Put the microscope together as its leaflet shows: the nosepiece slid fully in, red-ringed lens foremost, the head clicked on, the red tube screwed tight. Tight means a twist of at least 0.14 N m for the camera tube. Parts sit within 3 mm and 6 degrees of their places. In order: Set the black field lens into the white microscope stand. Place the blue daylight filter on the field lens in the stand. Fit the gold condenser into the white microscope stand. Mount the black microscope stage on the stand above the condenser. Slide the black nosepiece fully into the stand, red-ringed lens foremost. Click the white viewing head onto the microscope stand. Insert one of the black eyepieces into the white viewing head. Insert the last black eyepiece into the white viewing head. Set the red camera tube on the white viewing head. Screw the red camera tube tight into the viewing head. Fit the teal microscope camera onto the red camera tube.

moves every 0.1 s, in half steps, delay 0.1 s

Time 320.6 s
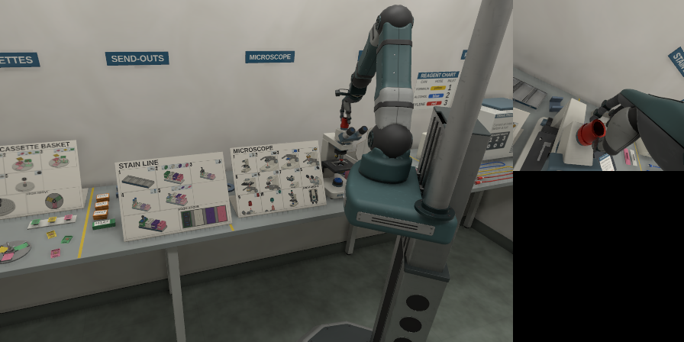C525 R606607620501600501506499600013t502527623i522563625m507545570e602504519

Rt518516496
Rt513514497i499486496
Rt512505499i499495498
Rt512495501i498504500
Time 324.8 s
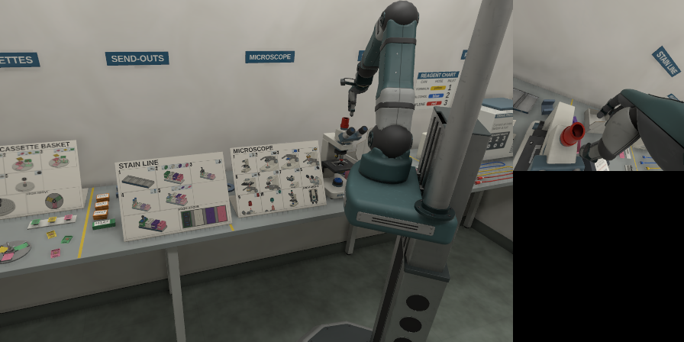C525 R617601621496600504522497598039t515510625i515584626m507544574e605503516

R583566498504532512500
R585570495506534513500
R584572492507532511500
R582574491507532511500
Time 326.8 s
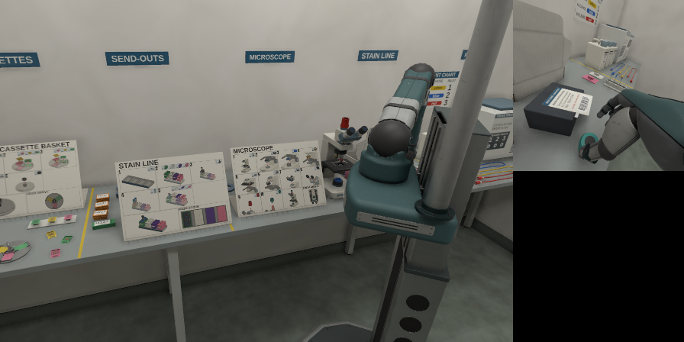C525 R676673610481590538589499546040t515509625i515585626m507544574e642546544

hold
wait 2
R500514500
R501532498
R501540498
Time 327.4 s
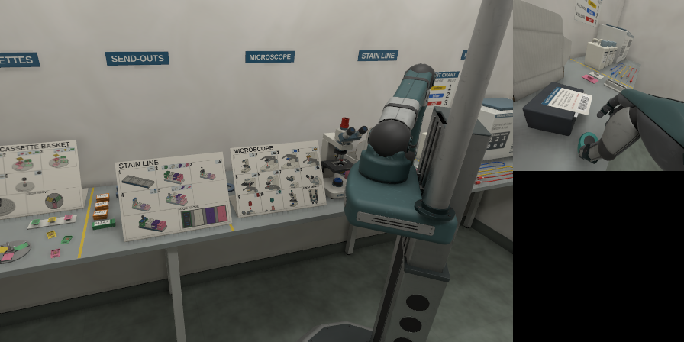C525 R676675610481591538589499547040t515509625i515585626m507544574e643549545

R501540498
R501540498
R501538498499500502500
R502530501
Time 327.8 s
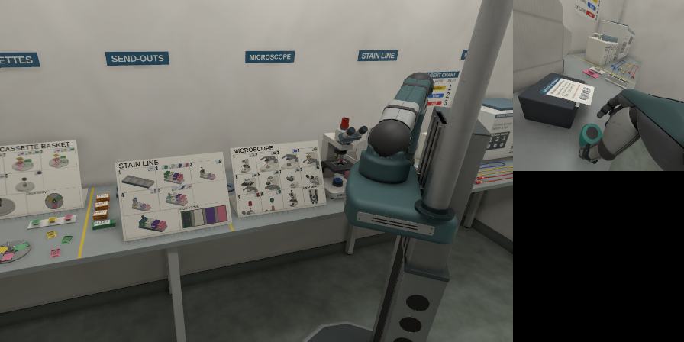C525 R676683610481591538589500546040t515509625i515585626m507544574e644556547

R500524500500500500500
R501514498
hold
hold
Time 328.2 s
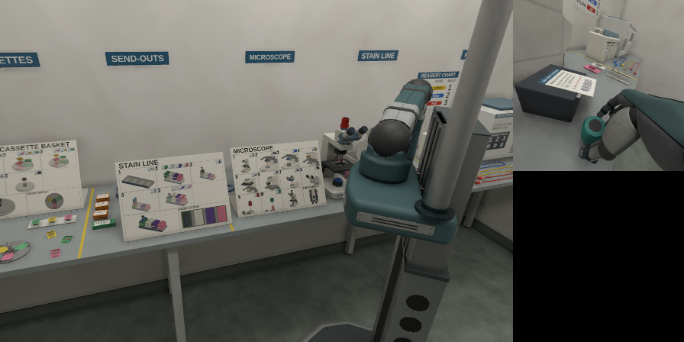C525 R676688610481591537589500546040t515509625i515585626m507544574e645560547

hold
Rt500503500i500497500
hold
Ri500496500
Rt500502500i500496500
Rt500503500i500495500
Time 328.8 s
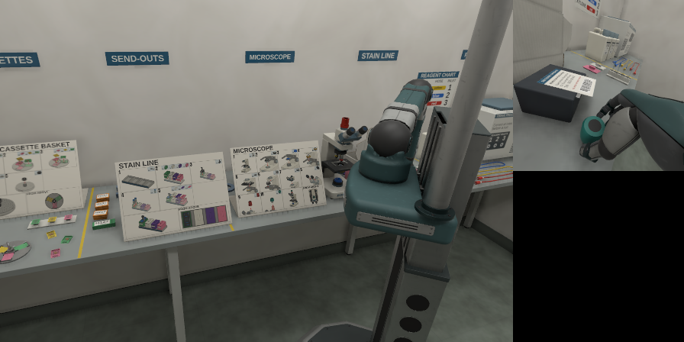C525 R676688610481591537589500546035t515512625i515580626m507544574e645559547

Ri500494500
Rt500504500i500494500
Ri500493500
Rt500504500i500493500
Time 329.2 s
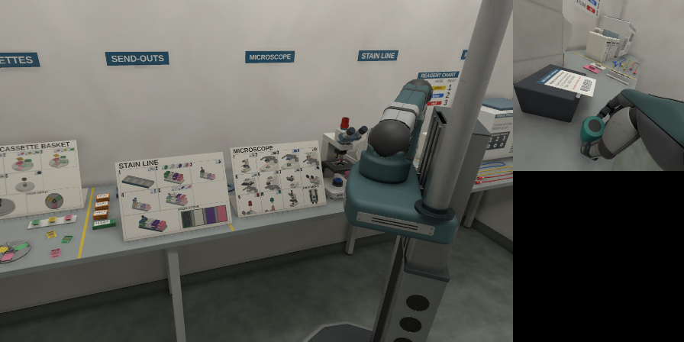C525 R676688610481591537589500546028t515516625i515573626m507544574e645559547

Rt500505499i500496499
Rt501506499i501494499
Rt501514498i502487497m500500498
Rt502521496i503479494m500500497
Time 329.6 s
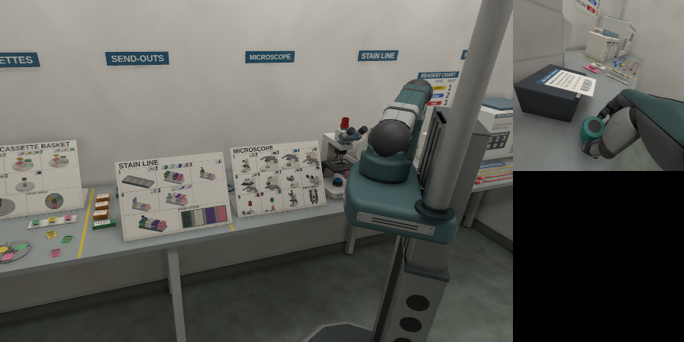C525 R676688610481591537589500546025t515518625i515571626m507544573e645560547

Rt502522495i503478493m500500497
Rt502523495i503477494m500500497
Rm500500497
Rm500500497
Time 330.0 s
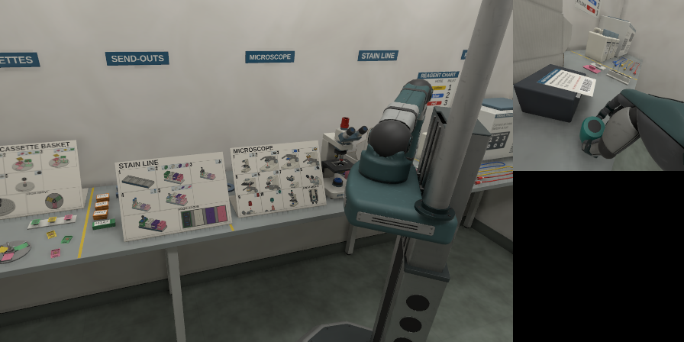C525 R676688610481591537589500546024t515518625i516570626m507544569e645560547

Ri502478493m500500497
hold
R498488499m500500497
R498468499
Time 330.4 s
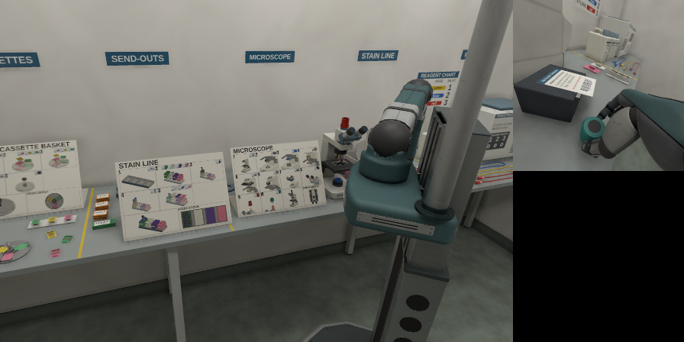C525 R676686610481591537589500546024t515518625i515570626m507544565e645559547

R499452502
R499444502m500501498
R495440501
R487436502500498500500
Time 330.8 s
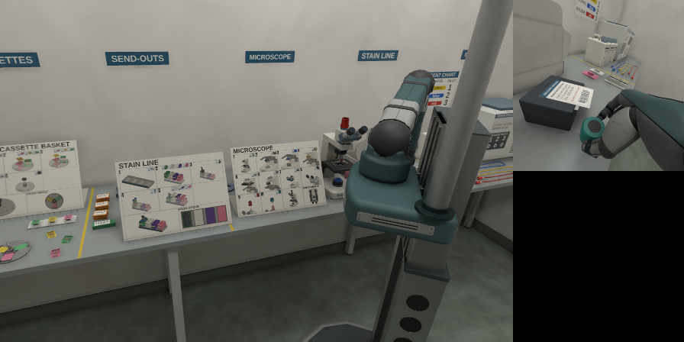C525 R676676610480591538589500546025t515518625i515570626m507545563e643549545

R473428507500494500500
R453420512500492500500
R441414516500490500500
R438412514500488500500
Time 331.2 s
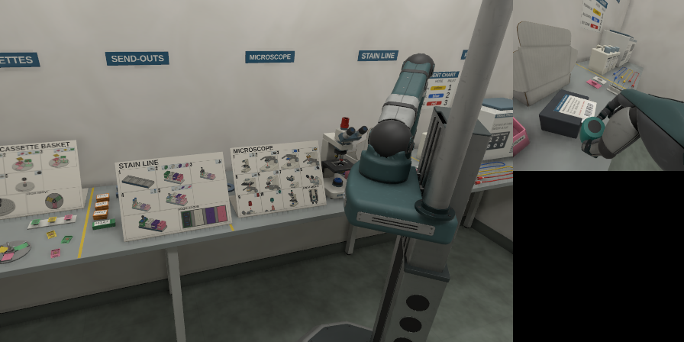C525 R666656613478591537585499552025t515518625i515570626m507545563e636534541

R436412513499488502500
R436412513499488502500
R437410512500488500500
R436410511500488500500
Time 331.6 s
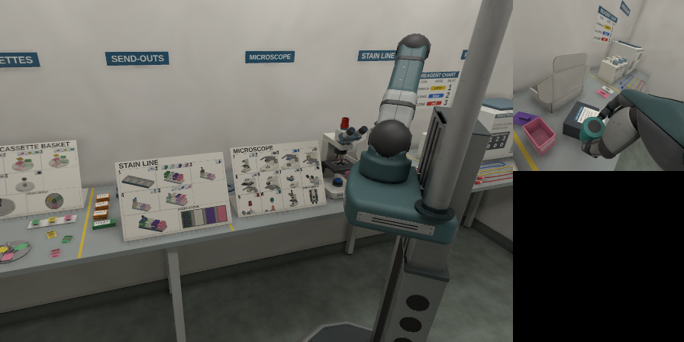C525 R654640614476591535581499558025t515518625i514570626m507545563e625520533

R437410509499488502500
R437410509499488502500
R436410506500488500500
R435410503500488500500
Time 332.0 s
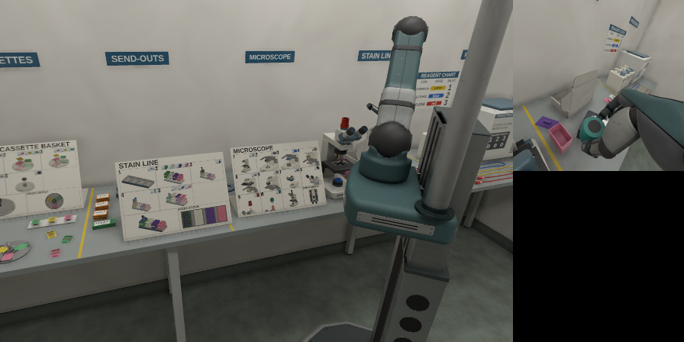C525 R640618616472591532575500566025t515518625i514570626m507545563e616508523

R435410503500488500500
R434410505499488502500
R431414506499488502500
R426420507502486501500t501523495
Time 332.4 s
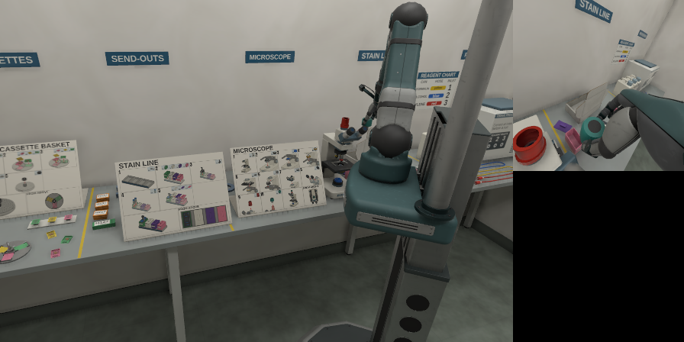C525 R626599616469591529569500573025t515518625i514570626m507545563e608501511

R419434510502484501500
R420454513499484502500
R431474515499486502500
R448490513500490500500
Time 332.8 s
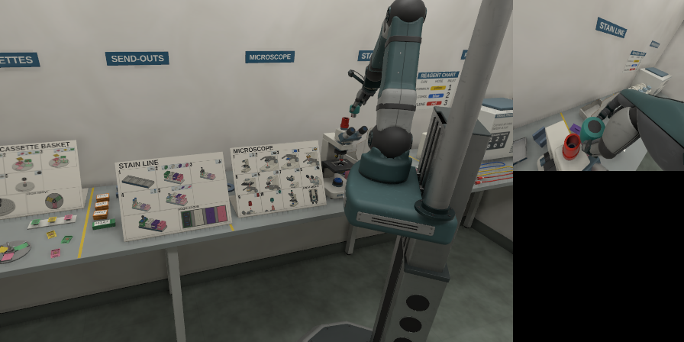C525 R612591618466591526562500579025t515518625i514570626m507545563e604498506

R467498508502494501500
hold
R495500501
hold
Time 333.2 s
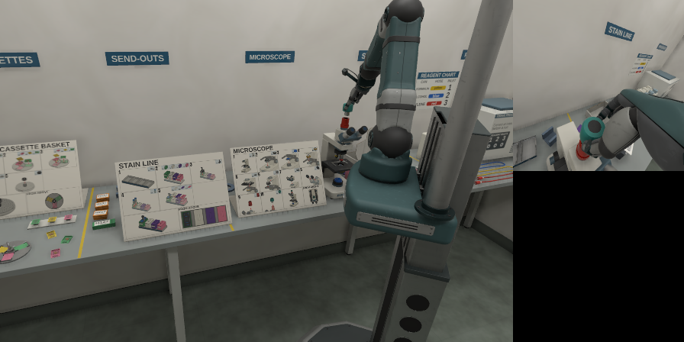C525 R608591619465590526560500580025t515518625i514570626m507545563e603499506

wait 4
R500502500
R500506500
R500508500
R499508502
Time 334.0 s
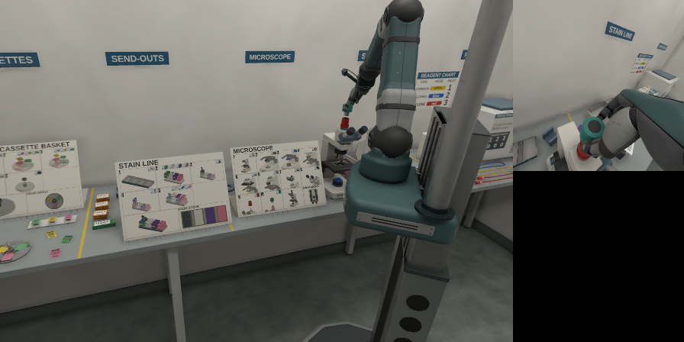C525 R608592620465590526560500580025t515518625i514570626m507545563e603499507

R499510502
R500510500
R500510500
R500508500
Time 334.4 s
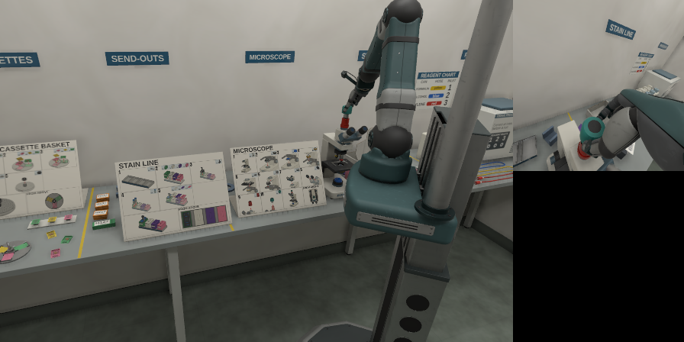C525 R608594620465590526559500580025t515518625i514570626m507545563e603499508

R500508500
R500510500
R500510500
R498510499
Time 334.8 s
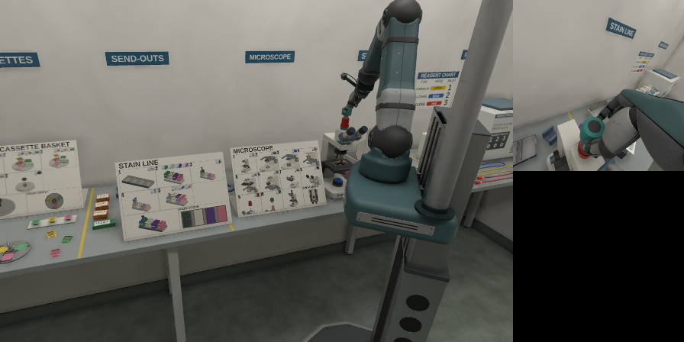C525 R608596620465590526559500580025t515518625i514570626m507545563e603500509

R498510499
R500510500
R500510500
R501508498t500523495
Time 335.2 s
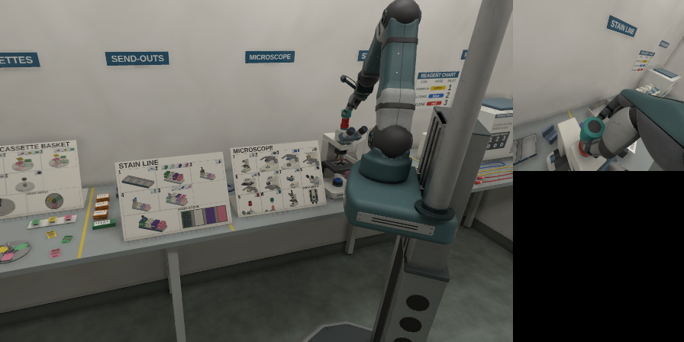C525 R608598620465590526559500580025t515518625i514570626m507545563e603500511

R501506498
hold
hold
hold
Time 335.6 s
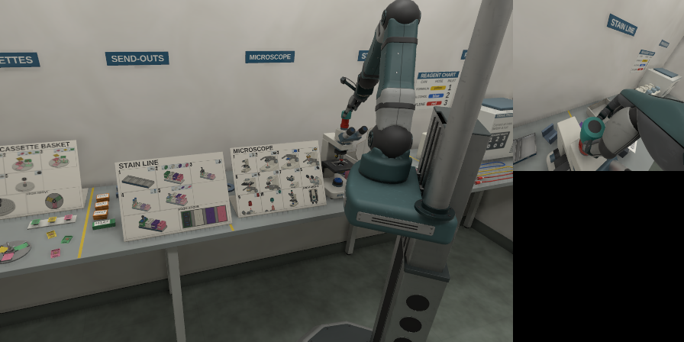C525 R608599620465590526559500580027t514516625i515572626m507545563e603500511

R500502500t501511498i502489497
Rt499500500i500499500
Rt500498500i500502500
Rt500496500i500504500
Rt500491500i500512500m500499503
Rt501491500i501513500m500499507
Rt501497500i500508500m500498507
Rm499500506
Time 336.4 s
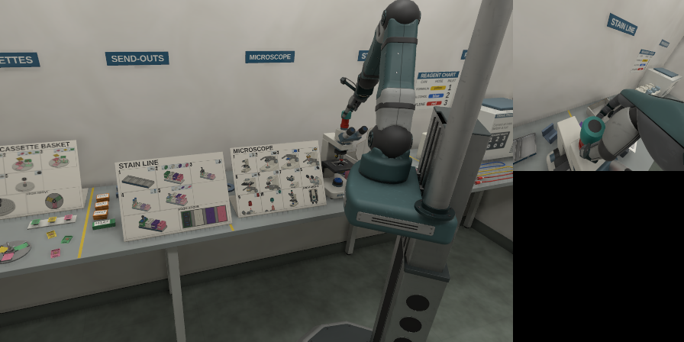C525 R608599620465590526559500580041t515508625i515584626m507543569e603501511

Ri500499500m499500505
Rt500501500
Rt500501500m500500502
hold
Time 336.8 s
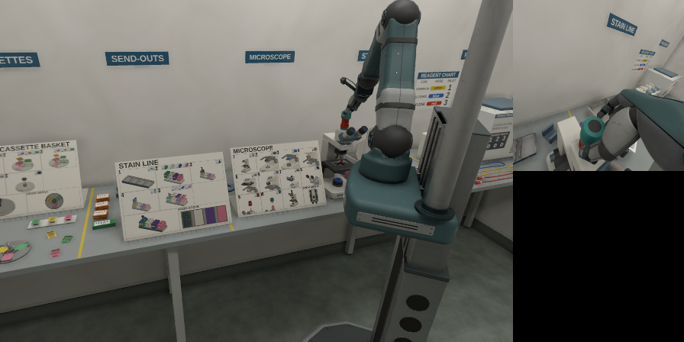C525 R608599620465590526559500580039t515510625i515583626m506543574e603500511

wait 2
R500488500
R500470500
R500452496
R500440488
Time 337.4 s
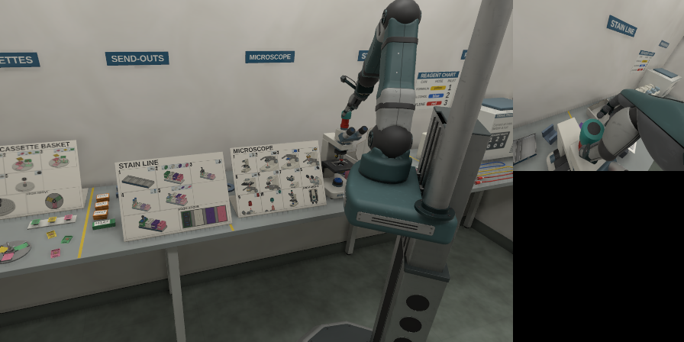C525 R608595620465590526559500580039t515510625i515583626m506543574e603499508

R497442470
R494454443500502500500
R494468420
R495476406500502500500
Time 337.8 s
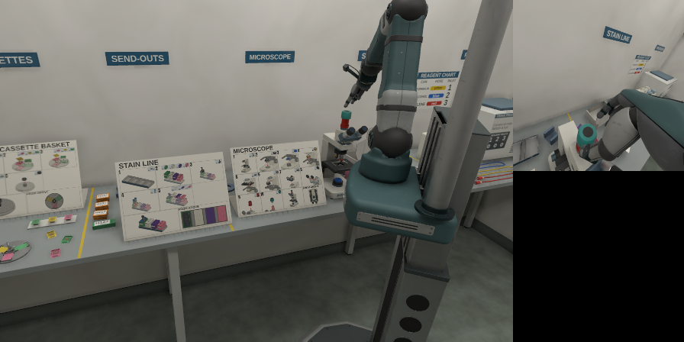C525 R607584611465590527560500580039t515510625i515583626m506543574e601495493

R495482406
R495484415
R495488434
R497492454
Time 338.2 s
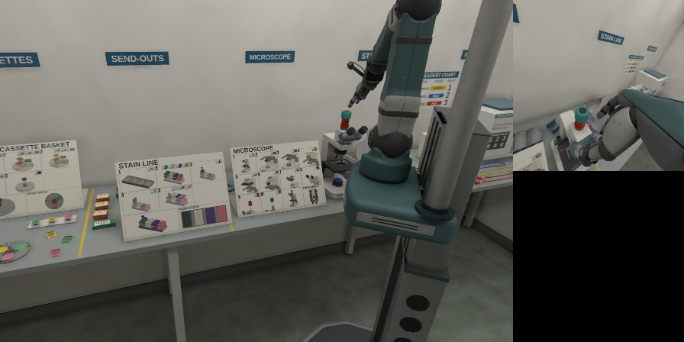C525 R606580592466590527561499579039t515510625i515583626m506543574e599494474

R498496476
R499500490499500502500
hold
hold
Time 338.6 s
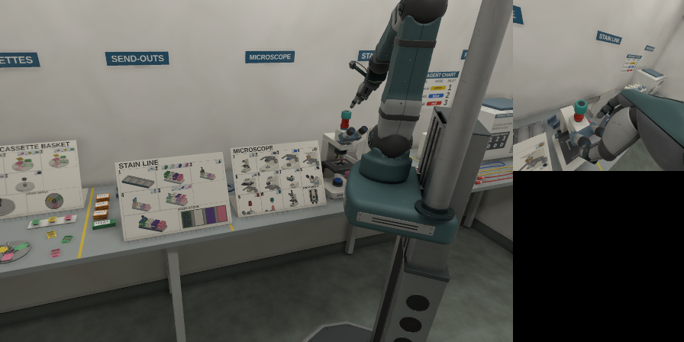C525 R606579587466590527561499579039t515510625i515583626m506543574e598494470

R500500500500500500500
hold
hold
hold
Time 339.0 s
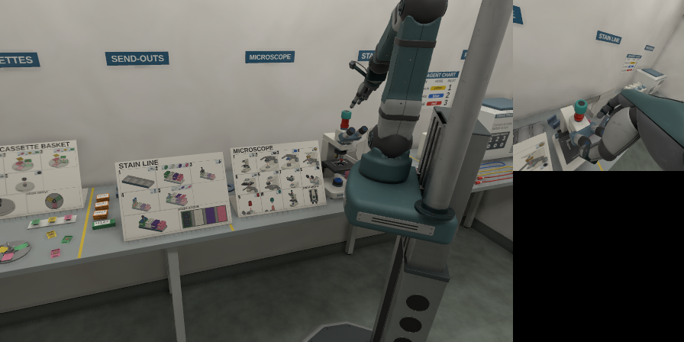C525 R606579587466590527561499579039t515510625i515583626m506543574e598494470

hold
hold
hold
hold
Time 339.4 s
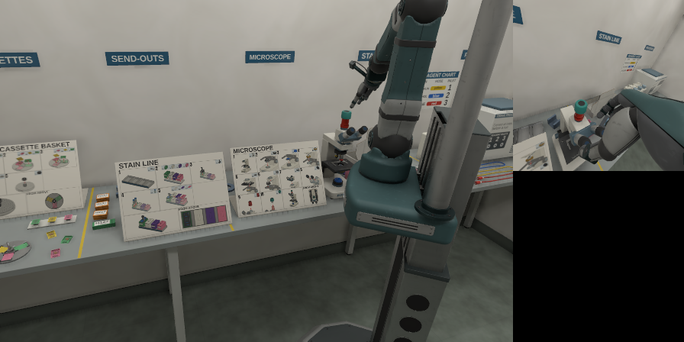C525 R606579587466590527561499579039t515510625i515583626m506543574e598494470

done
